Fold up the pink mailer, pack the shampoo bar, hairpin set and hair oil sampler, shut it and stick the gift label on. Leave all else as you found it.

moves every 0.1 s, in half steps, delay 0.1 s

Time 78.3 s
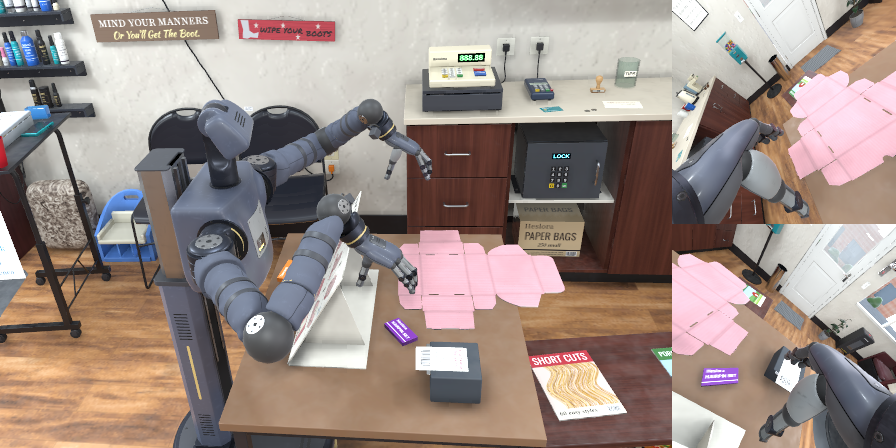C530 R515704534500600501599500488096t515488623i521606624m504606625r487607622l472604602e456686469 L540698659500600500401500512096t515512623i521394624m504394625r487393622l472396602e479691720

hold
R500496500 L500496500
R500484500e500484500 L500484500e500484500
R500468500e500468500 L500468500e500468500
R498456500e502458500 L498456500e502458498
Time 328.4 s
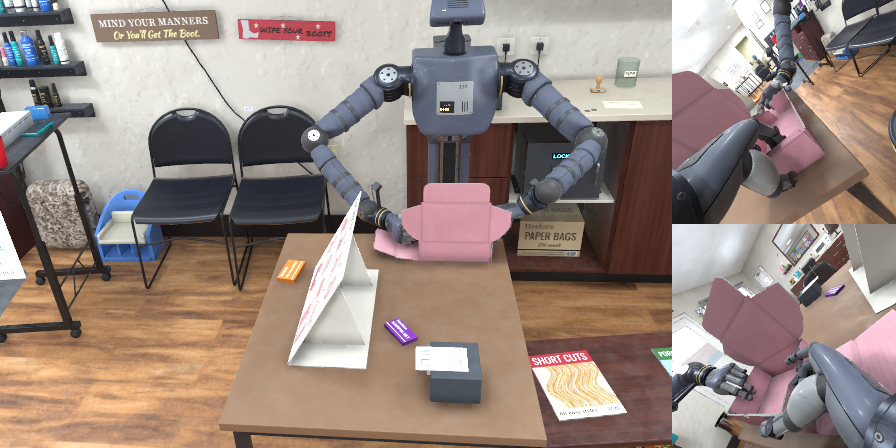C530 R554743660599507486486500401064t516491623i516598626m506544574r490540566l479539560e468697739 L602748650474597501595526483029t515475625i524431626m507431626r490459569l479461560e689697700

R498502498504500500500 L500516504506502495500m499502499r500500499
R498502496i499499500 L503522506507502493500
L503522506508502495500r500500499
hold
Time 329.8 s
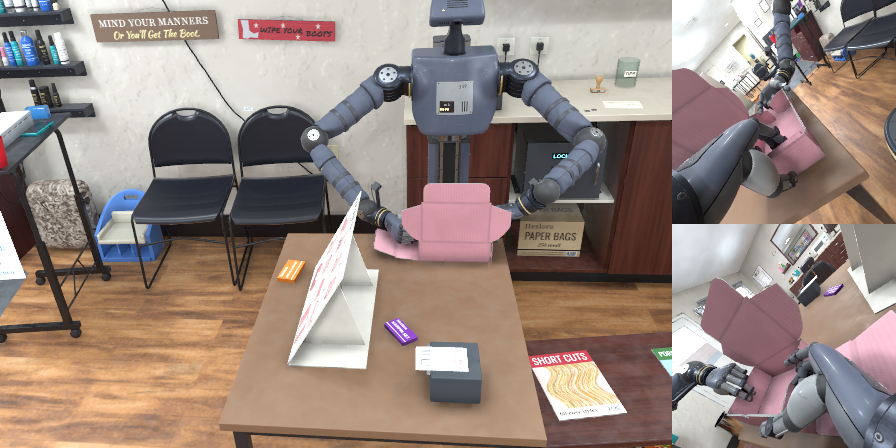C530 R554743660599508486486501401063t516491623i516595626m506544574r490540566l479539560e468697739 L601749650476597503595525483028t515475625i523432625m507432625r490460566l479461560e687697698

Rt500501499i498502499
hold
Rt500501500
Rt500500501 Li501501500r500502502
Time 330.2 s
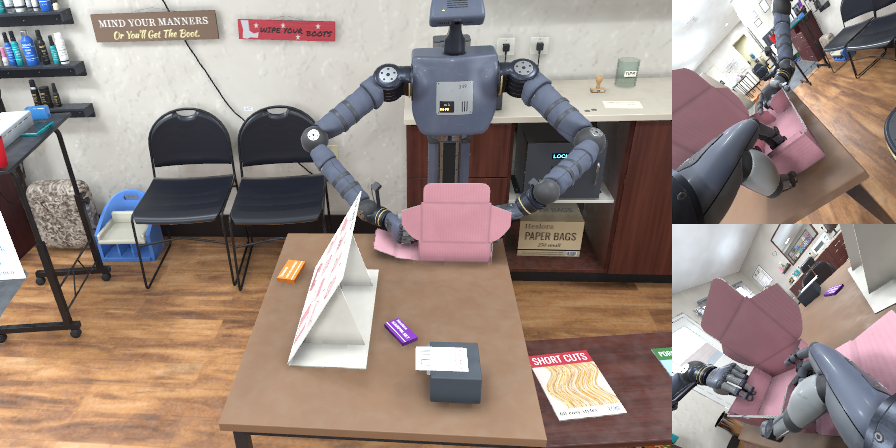C530 R554743660599508486486501401063t515491623i515595626m506544574r490540566l479539560e468697739 L601749650476597503595525483028t515475625i524431625m507431625r490460566l479461560e687697698

Rt501500500
Ri499501500
Li500501500r500501501
hold
Rt501500500
hold
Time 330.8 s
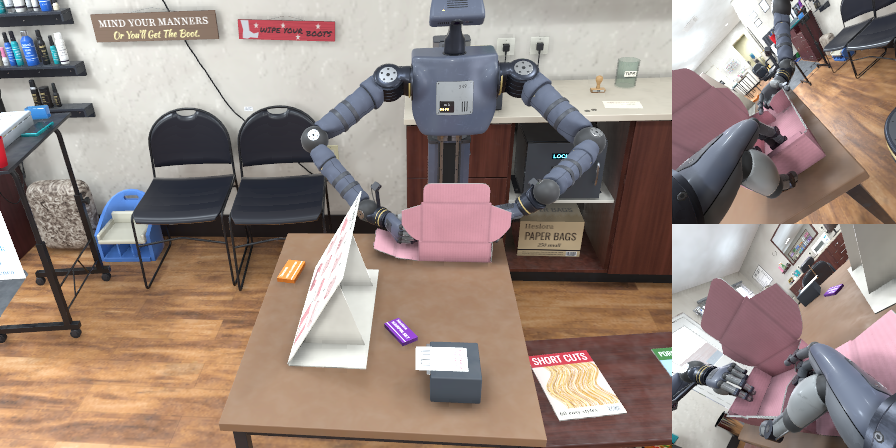C530 R554743660599508486486501401063t517492622i516595626m506544574r490540566l479539560e468697739 L601748650476597503595525483029t515475625i523431626m507431625r490460566l479461560e687697698

Li499501500r500500501
Rt501500500i498502499
hold
Rt501500500 Lt500496500i500502500m500502500
R498504496t501500500 L504516502t500494500i500501500m500505500r500499500
R495504494 L500510500t500494500
Rt500499501 L498506500504498496500t500495500m499499500
R497504494t498498501 L498504500503496494500t500495500r500500501
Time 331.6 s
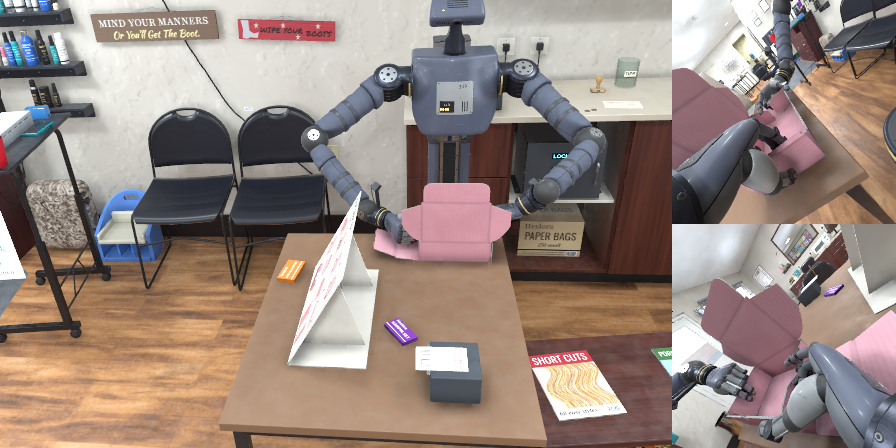C530 R554743659599508486486501401063t518491622i515595626m506544574r490540566l479539560e468697739 L601748650476597504596524483021t515469625i523432626m507434626r490459565l479461560e687696698

Rt498498501 L498504502t500495500
Rt498499500 L498504502502498496500t500495500
Rt499501500 Lt500495500
Rt499502500 Lt501489496i500507498m500506498r499500500l500500499
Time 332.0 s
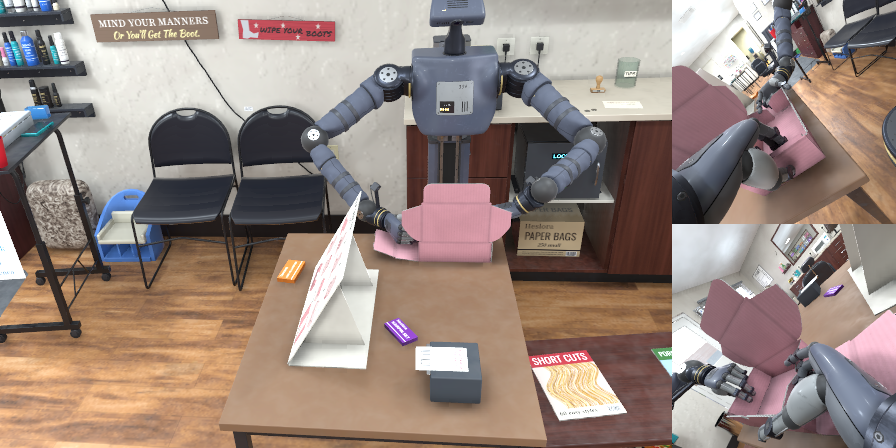C530 R554743659599508486486501401067t516488623i515595626m506544574r490540566l479539560e468697739 L600748650479598504597521486018t515465625i523432626m506431625r490460565l479461560e687696698

Rt499502500i499502500 L500506502500500498500t503475489i499514496m500513495r500500497l501500498
Rt499502500 L500506502500500496500t505464480i498520493m500518492l501500497
R500502500i499500500 L500506500502500496500t505465480m500513494r500500497
Rt500499501 Li498515495r500500497l501500497
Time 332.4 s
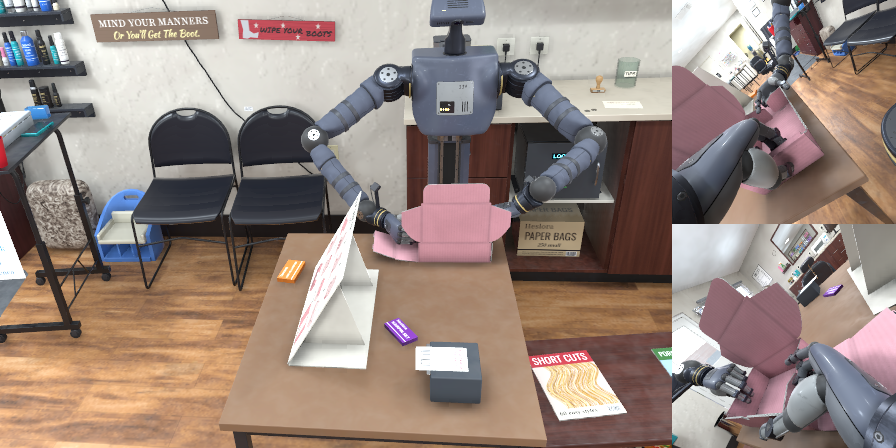C530 R553744659599508486486502401065t515490623i515597626m506544574r490540566l479539560e468697739 L600749650481598503597519486005t516460623i524439624m506440623r490459563l479461557e687695697

Rt500497500i500504499 Lt504467481m499510496r500500497
Ri501508498 Lr500499497l501499498
Ri501508498 Ll500500498
Li497515494r500499497l500500498
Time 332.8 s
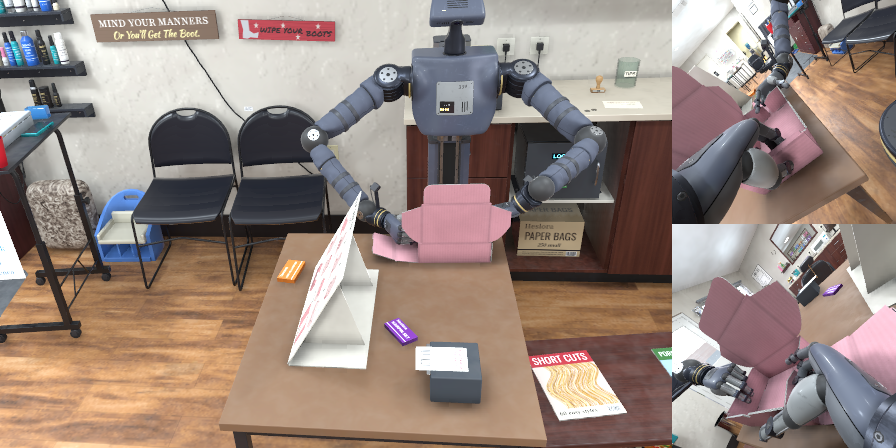C530 R553744659599508486486502401070t515488623i515602625m506544574r490540566l479539560e468697739 L600749650482598503597518485004t516458623i524439624m506440623r490457560l480461555e687695697

Lt504468482l500500498
hold
hold
Lr500500498l500499499
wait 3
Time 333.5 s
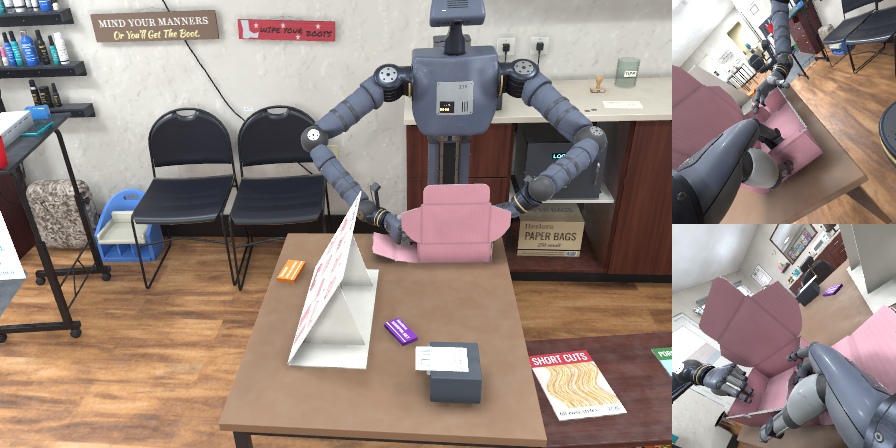C530 R554744659599508486486502401072t515487623i515605624m506544574r490540566l479539560e468697739 L600749650482598503597518486004t516458623i523439624m506440623r490456557l478458551e687695697

Ll500499499
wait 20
Lt503468482m499509497r500501499l500499500
hold
hold
hold
L496510502500492500500t502471485i498514495m500508497r500501499
L492516505500486500500t501476488i498512496m500506498
L494522505502490500500t501479490i498509497m500504499
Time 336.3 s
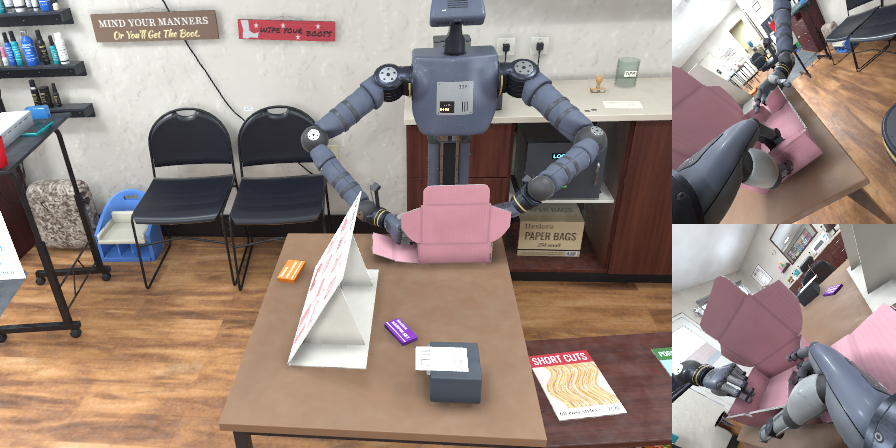C530 R554743659599508486486502401072t515487623i515605624m506544574r490540566l479539560e468697739 L600749650482598501598518491004t515459623i523440624m506440623r490456557l478458551e688695698

L496528502t501480492i499507498m500502500
L498532502t503482492i499506498m500504498
L498536502t502483493i499505498
Rm499499500 Lt502484493m500503498
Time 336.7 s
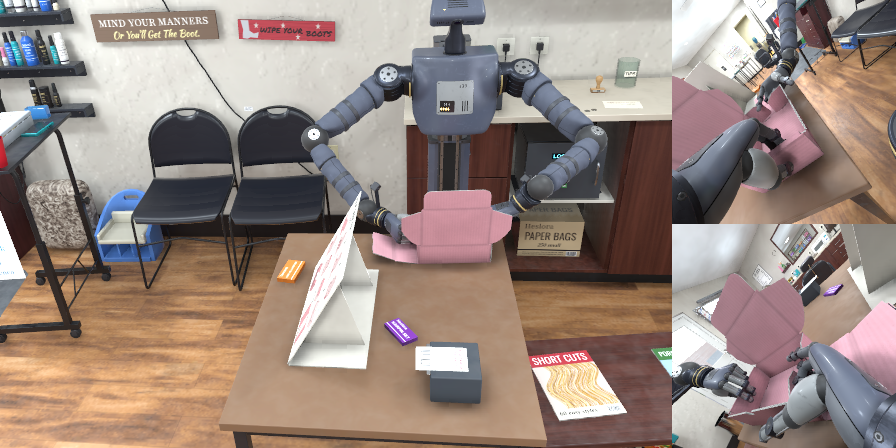C530 R554743659599508486486502401072t515487623i515605624m506544574r490540566l479539560e468697738 L599749650481598500598519492005t515460623i523440624m506440623r490456556l478458551e688696698

L500536502t502484494i499504499
Lt502485494m500502499
hold
Lt501485495
hold
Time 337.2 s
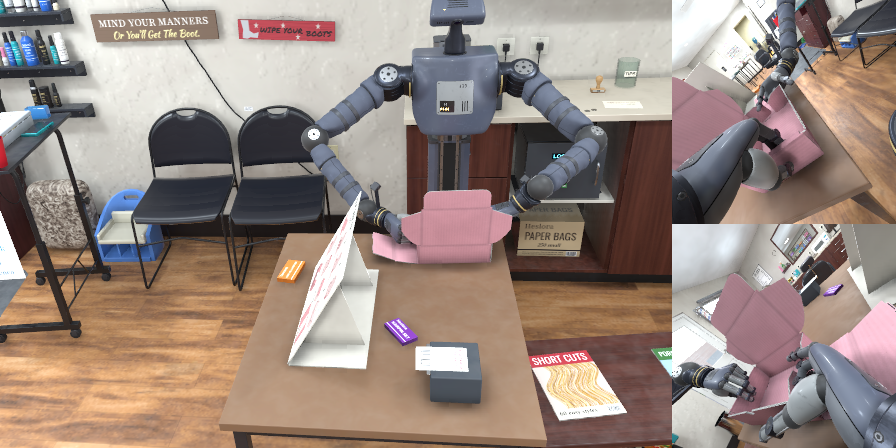C530 R554743659599508486486502401071t515487623i515605624m506543574r490540566l479539560e468697739 L599749650481598500598519491005t515460623i523440624m506440623r490456556l478458551e688696698

Rm501500500 Li500504499
hold
hold
Lt501486495
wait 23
Rm500501500
hold
hold
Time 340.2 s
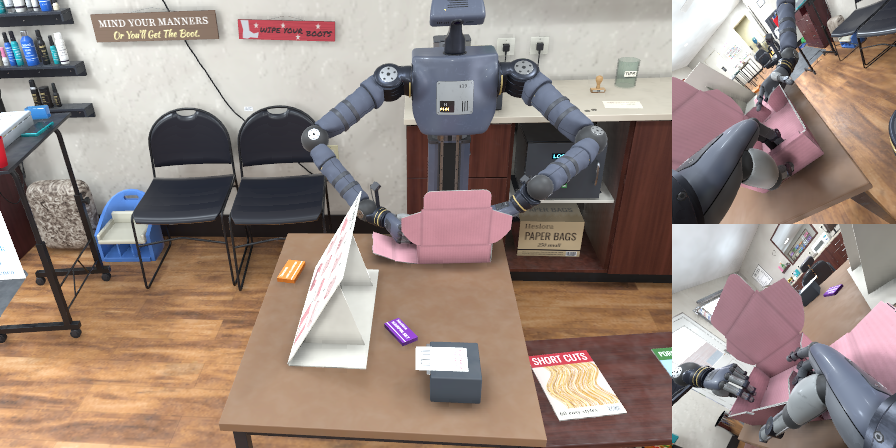C530 R554743659599508486486502401072t515487623i515605624m506544574r490540566l479539560e468697739 L599749650481598500598519491005t515460623i523440624m506440623r490456556l478458551e688696698

hold
hold
hold
hold
Rm500499500
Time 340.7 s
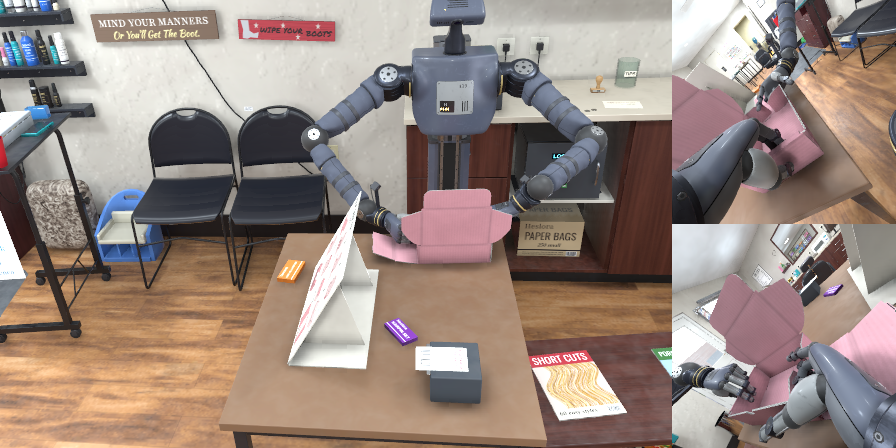C530 R554743659599508486486502401072t515487623i515605624m506544574r490540566l479539560e468697739 L599749650481598500598519491005t515460623i523440624m506440623r490456556l478458551e688696698

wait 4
Rm499500500
hold
hold
hold
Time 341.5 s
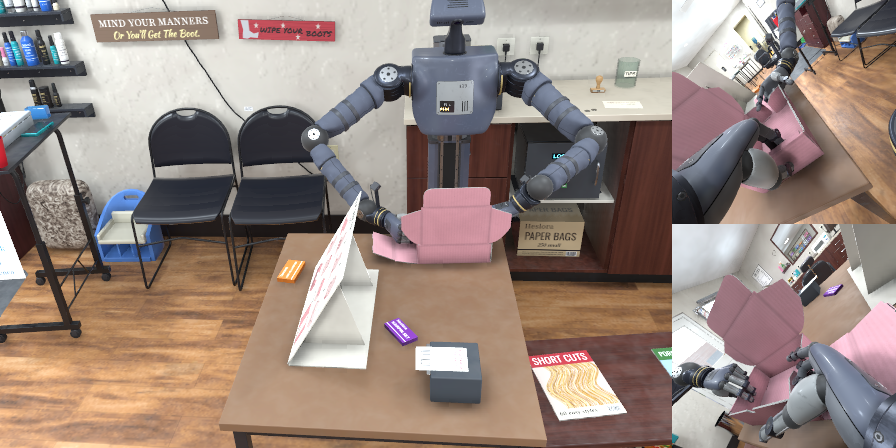C530 R554743659599508486486502401072t515487623i515605624m506543574r490540566l479539560e468697739 L599749650481598500598519491005t515460623i523440624m506440623r490456556l478458551e688696698

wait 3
Rm501500500
hold
L500540504
L500544504
L500546504
Rm500501501 L500548504
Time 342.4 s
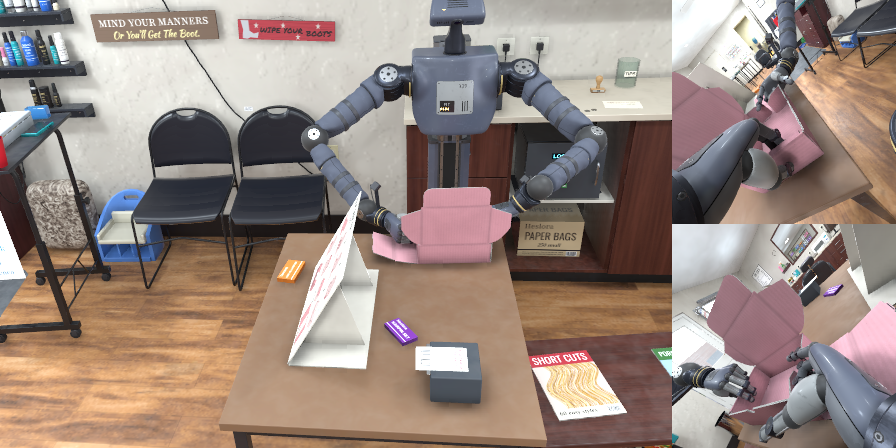C530 R554743660599508486486502401072t515487623i515605624m506543574r490540566l479539560e468697739 L599749650481598499598519491005t515460623i523440624m506440623r490456556l478458551e688696698

hold
hold
hold
hold
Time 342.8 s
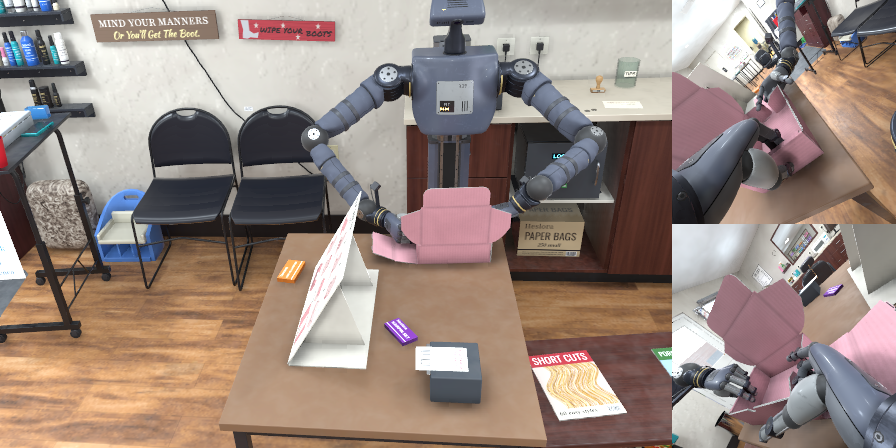C530 R554743660599508486486502401072t515487623i515605624m506544575r490540566l479539560e468697739 L599750650481598499598519491005t516461623i523440624m506440623r490456556l478458551e688696698

Rm500499500
Rm500499499
hold
hold
hold
Rm499500500
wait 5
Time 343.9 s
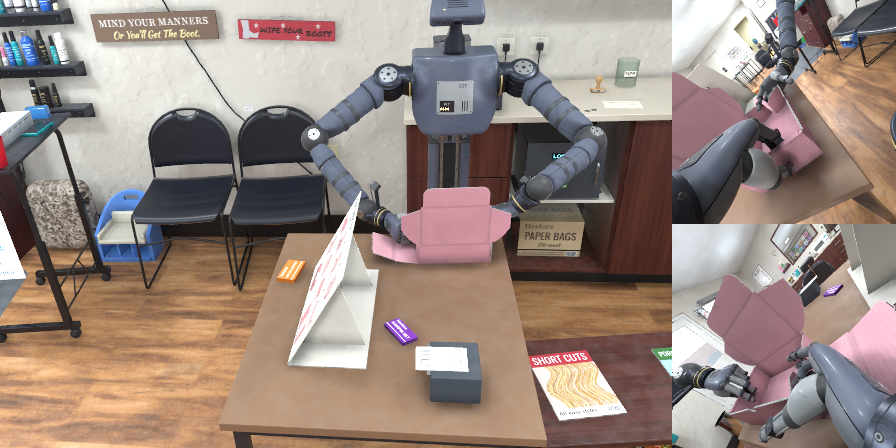C530 R554743660599508486486502401072t515487623i515605624m505543574r490540566l479539560e468697739 L599750650481598499598519491005t516461623i523440624m506440623r490456556l478458551e688696698

R461484496 L502538504
R423464495500498502500m501500500 L502532504
R419466492497492512500 L500530504
R435476490492484523500
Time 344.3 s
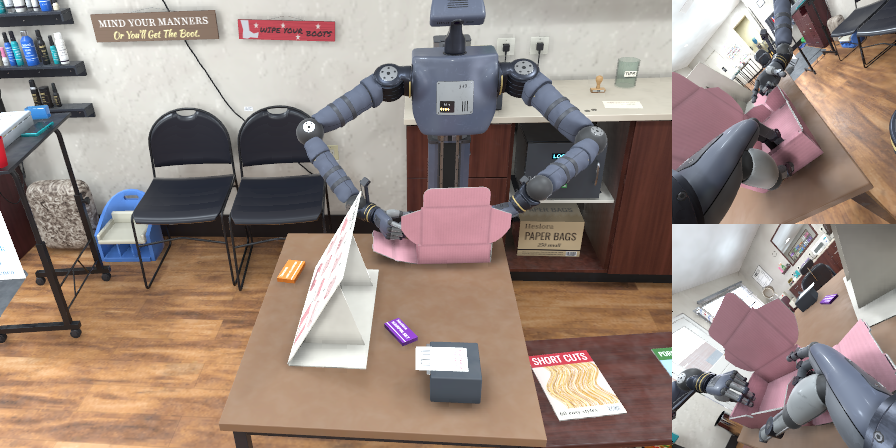C530 R541737659599512488488500401072t515487623i515605624m506543574r490540566l479539560e463688742 L599750650481598500598519491005t515461623i523440624m506440623r490456556l478458551e688696698

R449482489491480529500
R459486488491480531500
R463486490491480529500
R463486490491480529500
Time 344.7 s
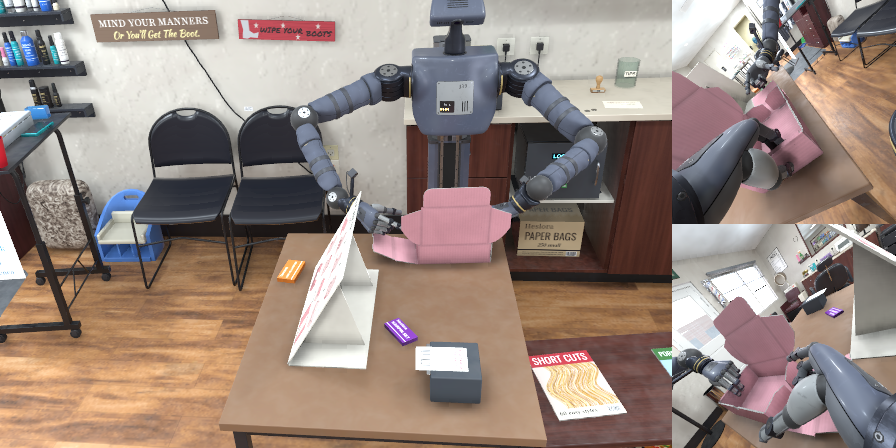C530 R531734658594533501504491400072t515487623i515605624m506543574r490540566l479539560e460676740 L599750650481598500598519491005t515461623i523440624m506440623r490456556l478458551e688696698

R467488491489480529500
R473490495489482529500
R480494496489482531500
R482494498487482531500 L502530504
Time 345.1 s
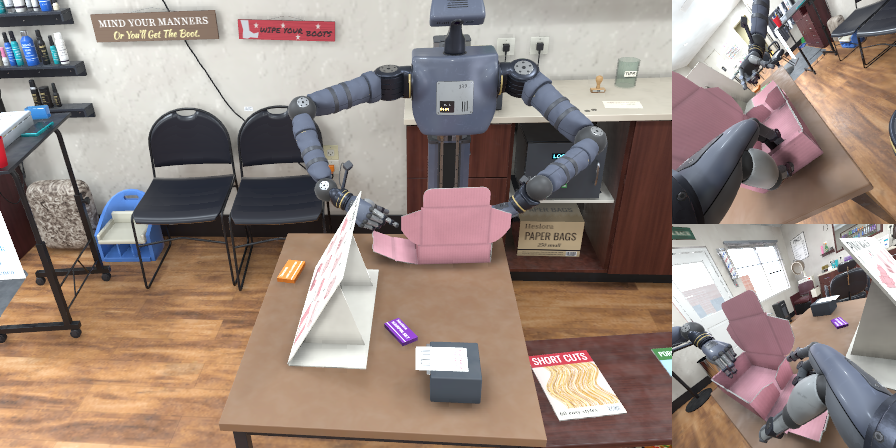C530 R525732658584554510521486403072t515487623i515605624m506543574r490540566l479539560e460668739 L599750650481598500598519492005t515460623i523440624m506440623r490456556l478458551e688696698

R484496500487484529500
R486498501487484529500
R488498503487484529500
R490498503487484529500
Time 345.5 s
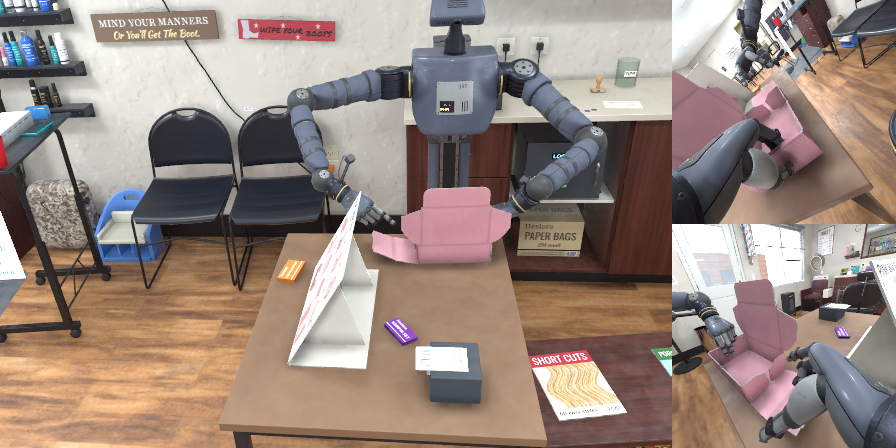C530 R521731660568573512536482408072t515487623i515605624m506543574r490540566l479539560e459662739 L599750650481598500598519492005t515460623i523440624m506440623r490456556l478458551e688696698

R490498503487486531500e495482511
R492498505487486529500e495486513
R492500503488488525500e497488508
R494502503492490519500e497494508
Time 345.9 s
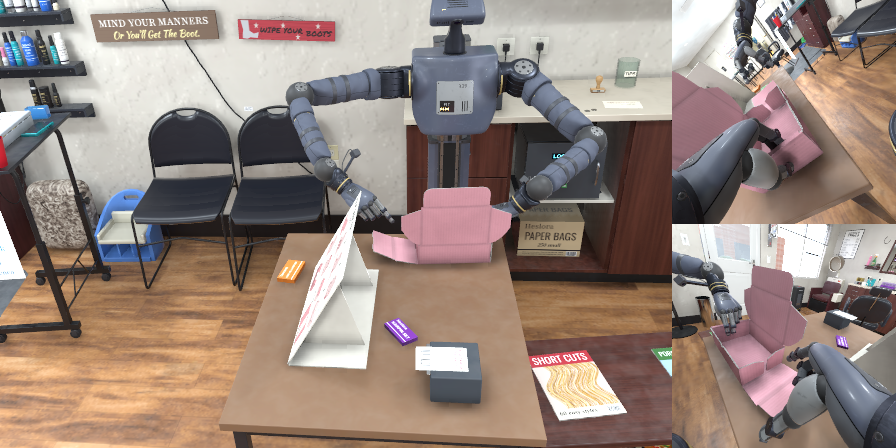C530 R519731661549587510549483415072t515487623i515605624m506543574r490540566l479539560e459658741 L599750650481598500598519492005t515460623i523440624m506440623r490456556l478458551e688696698

R498502498495494511500
hold
hold
hold
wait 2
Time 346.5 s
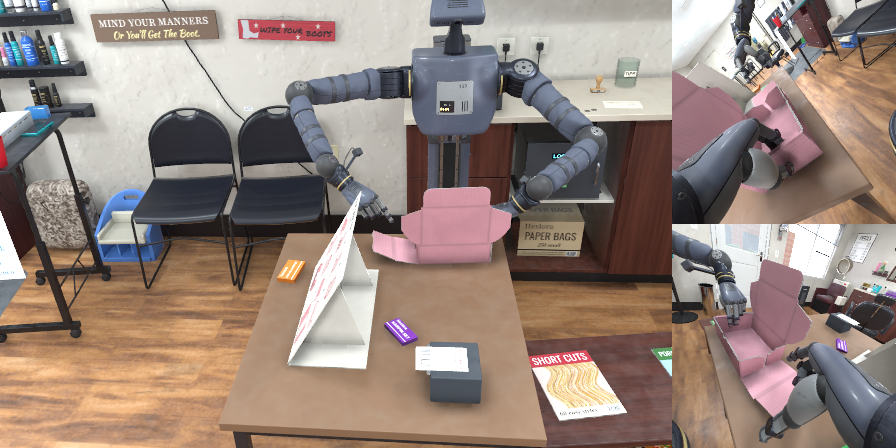C530 R518731662544589509552483416072t515487623i515605624m506543574r490540566l479539560e458658741 L599750650481598500598519492005t515460623i523440624m506440623r490456556l478458551e688696698

R499504492
hold
R499504494
hold
hold
